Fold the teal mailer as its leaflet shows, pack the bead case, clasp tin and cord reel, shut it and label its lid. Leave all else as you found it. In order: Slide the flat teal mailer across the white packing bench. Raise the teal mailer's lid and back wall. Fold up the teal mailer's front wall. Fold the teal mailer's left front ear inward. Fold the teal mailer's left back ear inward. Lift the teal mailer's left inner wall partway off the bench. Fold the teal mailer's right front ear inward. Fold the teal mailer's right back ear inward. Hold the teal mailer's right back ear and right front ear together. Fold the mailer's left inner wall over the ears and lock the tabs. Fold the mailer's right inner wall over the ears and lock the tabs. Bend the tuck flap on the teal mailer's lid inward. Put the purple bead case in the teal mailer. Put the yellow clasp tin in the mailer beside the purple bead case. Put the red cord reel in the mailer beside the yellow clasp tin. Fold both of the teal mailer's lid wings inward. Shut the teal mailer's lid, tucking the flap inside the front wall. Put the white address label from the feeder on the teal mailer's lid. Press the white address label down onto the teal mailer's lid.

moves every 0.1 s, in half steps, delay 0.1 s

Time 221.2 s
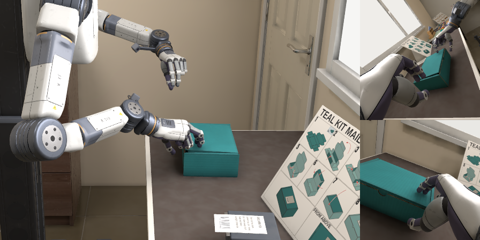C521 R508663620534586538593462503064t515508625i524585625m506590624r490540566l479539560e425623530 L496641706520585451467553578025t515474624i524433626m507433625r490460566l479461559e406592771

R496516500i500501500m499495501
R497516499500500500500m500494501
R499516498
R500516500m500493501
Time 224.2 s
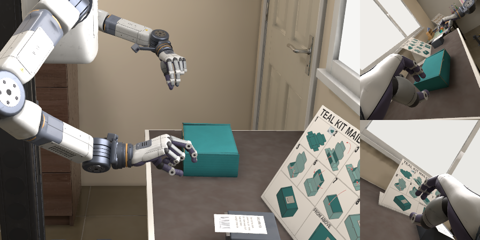C521 R508649555581558508558418500037t516522624i524573625m506573625r491540566l479539559e411588506 L496641706520585451468553578025t515474624i524433626m507433625r490460566l479461559e406592770

R510502393495508489500t499502500i500497500m500497500
R510504393496508491500t500504499
R510504395497508490500t500502500i500496500m500496500l501500500
R513504400497508490500t500504499i500498499m500498499
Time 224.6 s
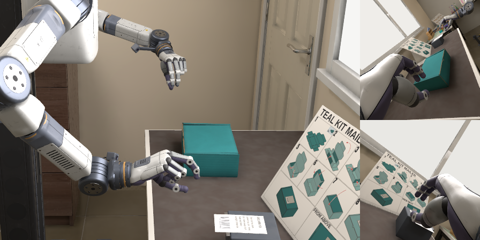C521 R511649533586552503552414499029t515525624i524570625m506570625r491540566l478539559e415582503 L496641706520585451468553578025t515474624i524433626m507433625r490460566l479461559e406592770

R516502410495508489500t500500501i500498500m500498500
R512500443t500504499i500497499m500498499
R505500478499502498500t500498500i500501500m500501500
Rt500499500i500501500m500500501
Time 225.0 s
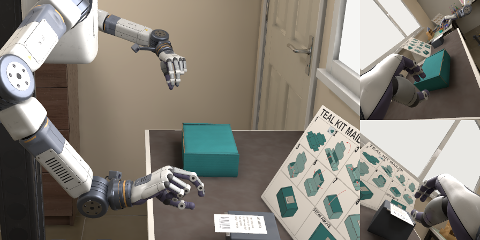C521 R513650517588547499547412499023t515528624i524566625m506567624r491540566l479539559e416582503 L496641706520585451468553578025t515474624i524433626m507433625r490460566l479461559e406592770

Ri500501501
hold
hold
hold
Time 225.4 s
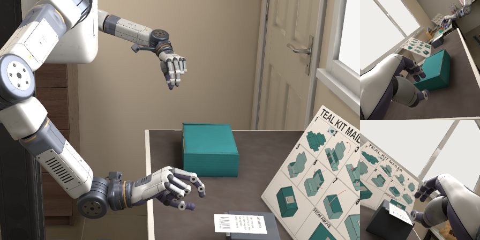C521 R513650517588547498547412499026t515526624i524567626m506567626r491540566l479539559e416582503 L496641706520585451468553578025t515474624i524433626m507433625r490460566l479461559e406592770

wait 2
R506526499
R513552498i500499499m500499499
R521564497t500505499i500497499m500497499r500500499l500500499
R525558497t500502500i500498500m500498500r499500500l500500501
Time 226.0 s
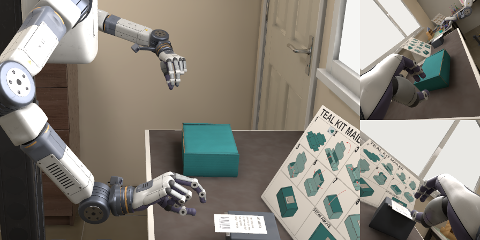C521 R514655517588547498547412499026t515526624i524567625m506567625r491540566l479539559e416588505 L496641706520585451468553578025t515474624i524433626m507433625r490460566l479461559e406592770

R532540498500500500500t500503500i500499500m500499500l500501500
R538520499t500500501m500499501r500500501l500500501
R533508499t500503500i500499500m500498500r500500499l500500499
R527502500t500501500i500498500r501500500l500499500e521506501
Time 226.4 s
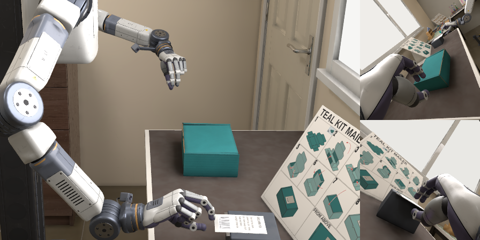C521 R521663517589546499546411499021t515529624i524565625m506565625r490540566l479539559e419599510 L496641706520585451468553578025t515474624i524433626m507433625r490460566l479461559e406592770

R522500500t500504499i500499500m500498499r500500499e521502498
R521498498t500499500i500501500m501500500r500500501l500500501e519500497
R513500498t500503499i500499500m500498499r499500500l500501500
Rt500507499i500497500m500496499r500500497l501501498
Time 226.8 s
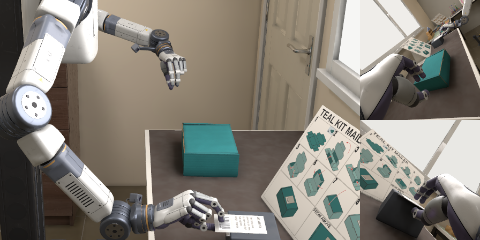C521 R526663517589546499546411499017t515532624i524564625m506563625r490540566l479539559e422600510 L496641706520585451468553578025t515474624i524433626m507433625r490460566l479461559e406592770

R500500500t500507498r500500497
Rt500500501i500497500m500497501r500500501l500500501
Rt500499501i500496500m500497501
Rm500497501
